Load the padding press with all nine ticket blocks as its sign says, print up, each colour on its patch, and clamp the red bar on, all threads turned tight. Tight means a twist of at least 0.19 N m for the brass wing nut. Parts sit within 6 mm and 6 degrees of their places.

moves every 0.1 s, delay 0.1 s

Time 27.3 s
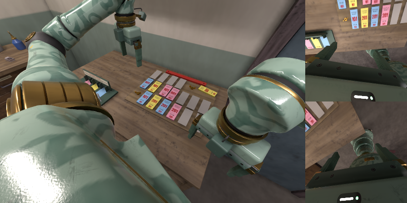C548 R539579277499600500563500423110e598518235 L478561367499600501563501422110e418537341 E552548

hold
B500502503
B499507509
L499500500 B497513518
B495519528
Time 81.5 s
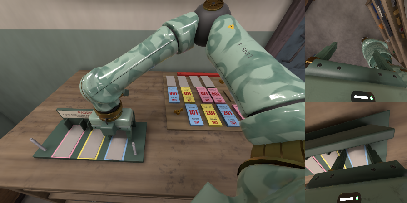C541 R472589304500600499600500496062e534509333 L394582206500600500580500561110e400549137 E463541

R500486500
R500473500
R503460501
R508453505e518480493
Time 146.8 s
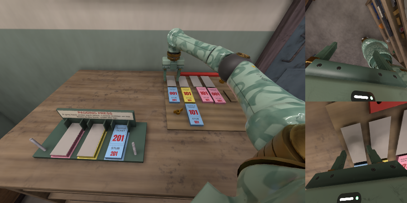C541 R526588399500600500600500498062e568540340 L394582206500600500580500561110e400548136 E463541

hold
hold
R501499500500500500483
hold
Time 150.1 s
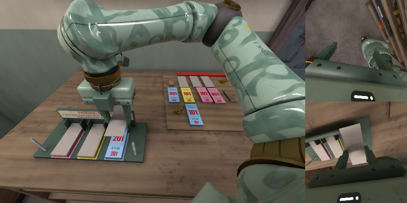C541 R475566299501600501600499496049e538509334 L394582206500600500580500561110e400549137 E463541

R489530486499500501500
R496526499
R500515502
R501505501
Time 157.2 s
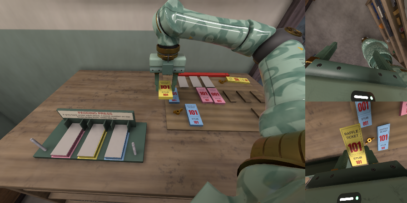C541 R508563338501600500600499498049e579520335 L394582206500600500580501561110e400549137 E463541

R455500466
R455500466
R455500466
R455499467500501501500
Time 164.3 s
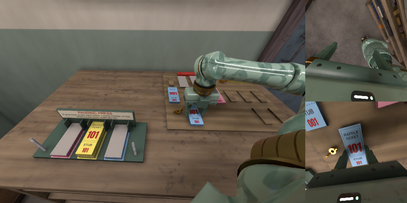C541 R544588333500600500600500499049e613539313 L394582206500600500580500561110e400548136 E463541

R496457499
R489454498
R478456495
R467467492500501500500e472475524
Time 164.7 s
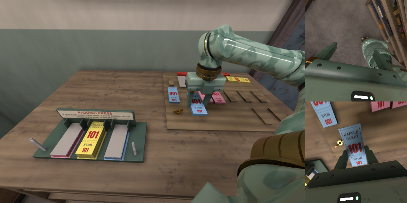C541 R541570332500600500600500499049e607533319 L394582206500600500580500561110e400548136 E463541

R457482489e466472525
R453492485
R452498481
R453500477
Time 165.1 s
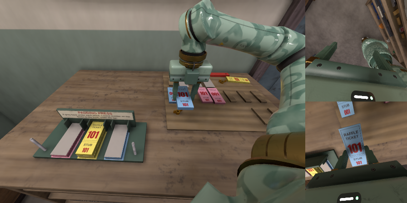C541 R523563326501600500600499498049e590522330 L394582206500600499580500561110e400548136 E463541

R455500474
R456499473
R455500472
R456500471
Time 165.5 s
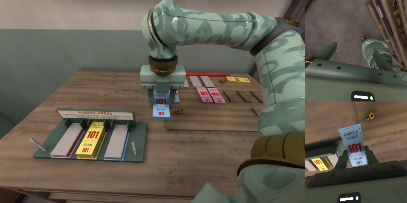C541 R503563315501600500600499498049e569513335 L394582206500600499580501561110e400548136 E463541

R456500470500501502500
R457500470
R457500469
R460507474e453489491
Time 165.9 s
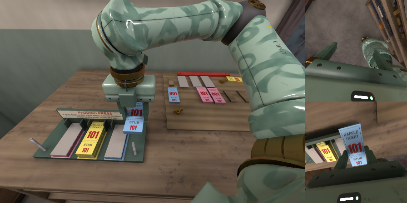C541 R485563302501600501600499497049e546507334 L394582206500600499580501561110e400548136 E463541

R466520482
R477527491
R490526500
R498518504
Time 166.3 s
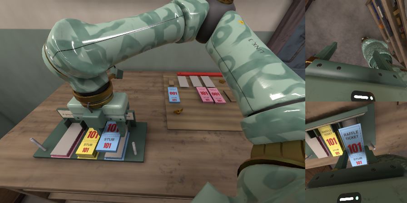C541 R472571295501600500600499497049e534509333 L395582206500600500580500561110e400548136 E463541

R501509503
R501502500
hold
hold
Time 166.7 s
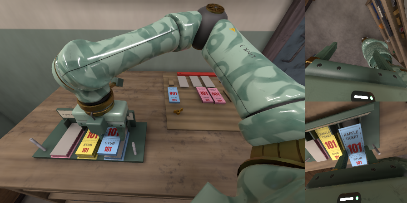C541 R472575296500600500600500497049e534511334 L395582206500600500580500561110e400548136 E463541

R501504505
R501510509
R501517507
R501521503
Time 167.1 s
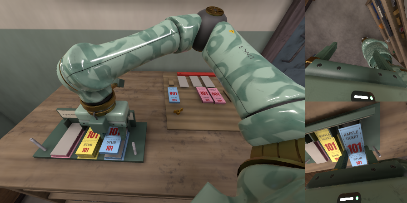C541 R472578299500600500600500497049e534514335 L394582206500600500580500561110e400548136 E463541

R501517501
R500510500500500500513
R500504500
hold
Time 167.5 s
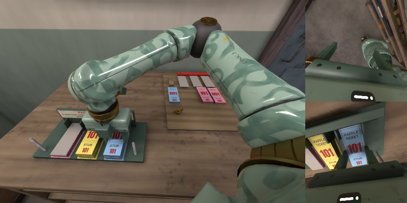C541 R472584299500600500600500497062e534518336 L394582206500600500580500561110e400548136 E463541

hold
R501497500
R501485500
R501472501
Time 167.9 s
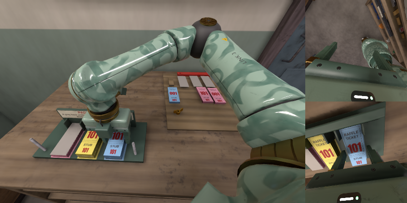C541 R473582299500600500600500497062e535516335 L395582206500600500580500561110e400548136 E463541

R506461507e513480496
R513457516e523481497
R522467528e534490501
R529482538
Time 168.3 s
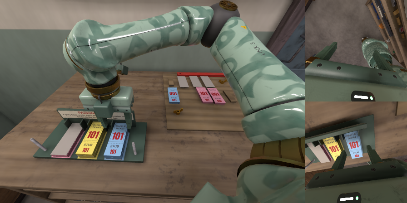C541 R478566307500600500600500497062e545509335 L394582206500600500580500561110e400549137 E463541

R532493543
R533498544
R534500544
R534501544
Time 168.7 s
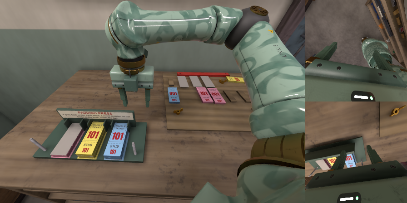C541 R491564326499600500600501497062e563514336 L394582206500600500580500561110e400549136 E463541

R534501544
R534501544
R535501544
R535501544500500498500
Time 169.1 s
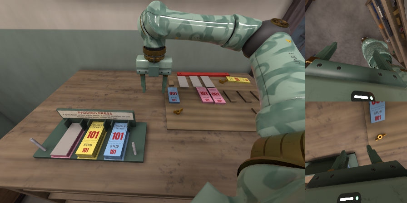C541 R505564345499600500600501497062e577519335 L394582206500600500580500561110e400549136 E463541

R534501544
R534501544501499499500
R534501544
R534501544
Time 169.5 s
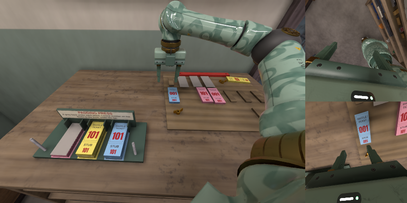C541 R519564364500600499600500498062e584523333 L394582206500600500580500561110e400549136 E463541

R534500544
R534501544
R534504544
R533509543
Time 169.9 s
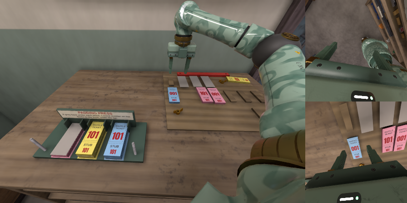C541 R534565384499600499600501498062e584525334 L394582206500600500580500561110e400549136 E463541

R529520539
R524530532
R516531520501500499500
R508527509
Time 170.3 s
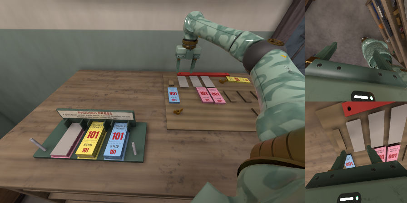C541 R543575397499600499600501498062e580530336 L394582206500600500580500561110e400549136 E463541

R502516502
hold
hold
hold
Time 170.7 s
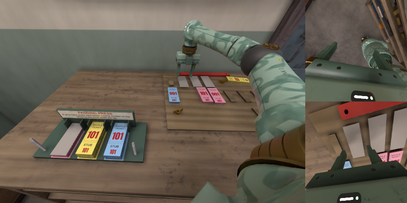C541 R544579398500600500600500498062e581532336 L394582206500600500580500561110e400549136 E463541

R500508500
R500516500
R500519500
R500516500
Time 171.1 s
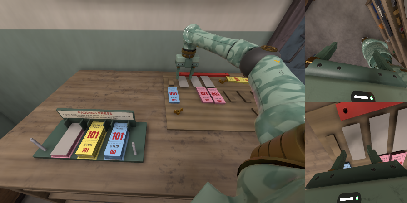C541 R544585398500600500600500498062e581534336 L394582206500600500580500561110e400549136 E463541

R501512500
R501507500
R500503500
hold
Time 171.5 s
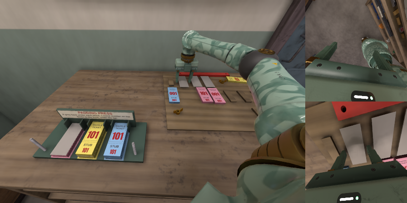C541 R544589398500600500600500498062e581536336 L394582206500600500580500561110e400549136 E463541

hold
R501500499500499500483
hold
hold
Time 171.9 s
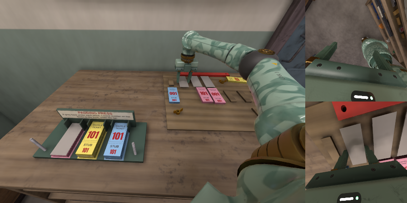C541 R544589398500600500600500499049e581536336 L394582206500600500580500561110e400549136 E463541

R500499500
hold
R500499500500500500495
R500497500
R500486500
R499472498
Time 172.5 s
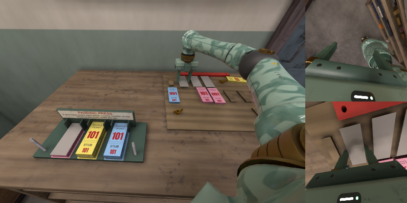C541 R544587398500600500600500499049e581535336 L394582206500600500580500561110e400549136 E463541

R496459494
R491453489
R481458480
R473467471500501500500
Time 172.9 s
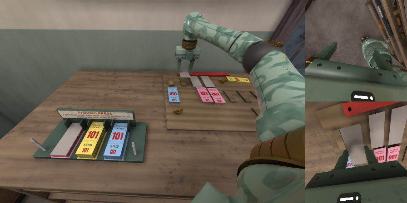C541 R539569393500600501600500499049e581528335 L394582206500600500580500561110e400549136 E463541

R467480465
R464491461
R463497459
R463500459
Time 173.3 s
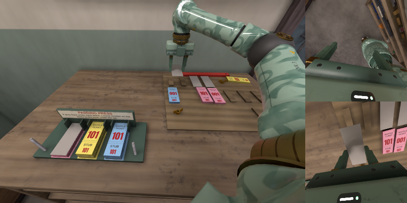C541 R525563377501600501600499498049e582524334 L394582206500600499580500561110e400548136 E463541

R463500459
R462500459
R462501459
R462501458
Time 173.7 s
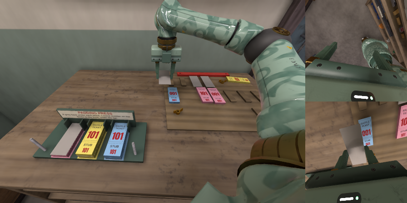C541 R509563359501600501600499498049e576521336 L394582206500600500580500561110e400548136 E463541

R462500458
R463500458
R463500459
R463500460
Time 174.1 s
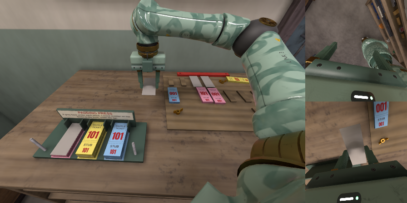C541 R493563341501600501600499498049e565516337 L394582206500600500580500561110e400548136 E463541

R462500459
R463500459
R463500459500501501500
R463500459
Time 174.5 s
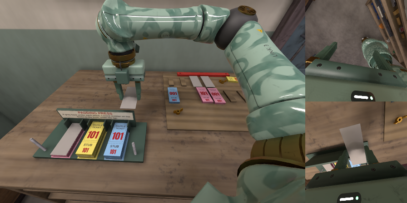C541 R478563323501600501600499497049e548511336 L394582206500600499580501561110e400548136 E463541

R463500459
R463499459
R462499459
R463502461
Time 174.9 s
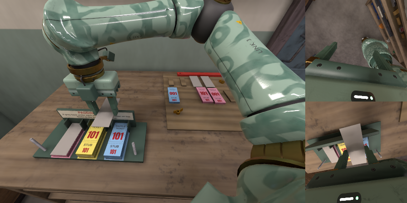C541 R462563306501600501600499497049e529506330 L394582206500600499580501561110e400548136 E463541

R468514469
R475527479e470518493
R486530492e484523502
R495526501
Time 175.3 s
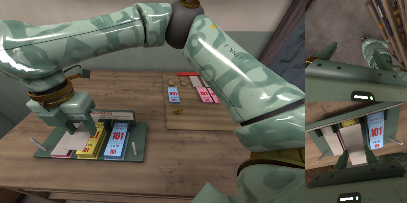C541 R451572296501600501600499497049e517511326 L395582206500600500580500561110e400548136 E463541

R500515503
hold
hold
hold
R501503504500500501500
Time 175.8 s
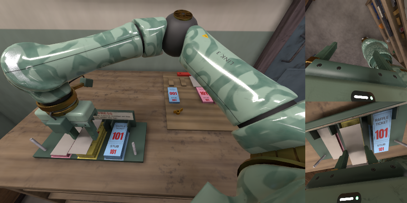C541 R451576297501600500600499497049e516513327 L394582206500600500580500561110e400549136 E463541

R501507508
R501511507
R500512504
R500510502
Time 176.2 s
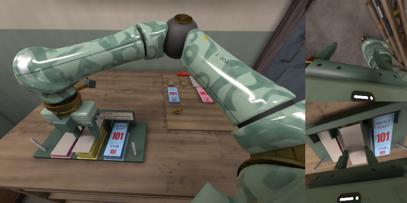C541 R451580299500600500600500497049e517517329 L394582206500600500580500561110e400549136 E463541

R501507500500500500513
R501504500
hold
hold
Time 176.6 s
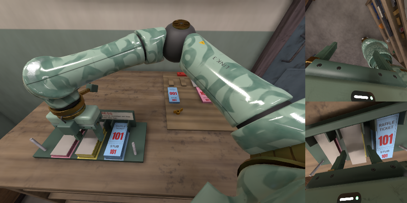C541 R451582300500600500600500497062e517518329 L394582206500600500580500561110e400549136 E463541

R500497499
R501485500
R503471502
R512462509
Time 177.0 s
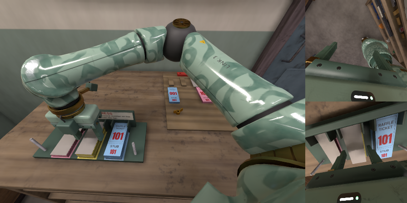C541 R451578300500600500600500497062e518514329 L394582206500600500580500561110e400549136 E463541

R521462517
R531473527
R539487533
R543496535e547507515
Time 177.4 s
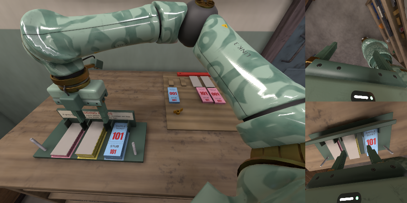C541 R462565309499600500600501497062e534508333 L394582206500600500580500561110e400549137 E463541

R543499535e547512513
R543500536
R543501536
R543501536
